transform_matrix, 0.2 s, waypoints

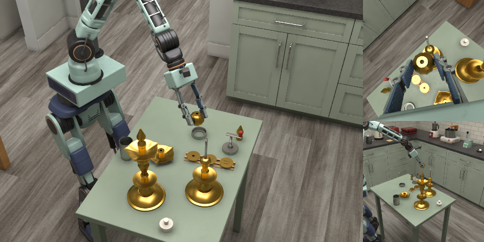R 622 35 1120, 56 -9 -83, -16 -99 -1, 52. Base. Camera 1396 -890 2132, -51 56 -65, 74 67 -1
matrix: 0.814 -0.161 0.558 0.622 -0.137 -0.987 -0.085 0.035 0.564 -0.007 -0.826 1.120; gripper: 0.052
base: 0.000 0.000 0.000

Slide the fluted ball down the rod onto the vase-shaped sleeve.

matrix: 0.818 -0.070 0.571 0.663 -0.063 -0.997 -0.033 0.014 0.572 -0.009 -0.820 1.145; gripper: 0.042
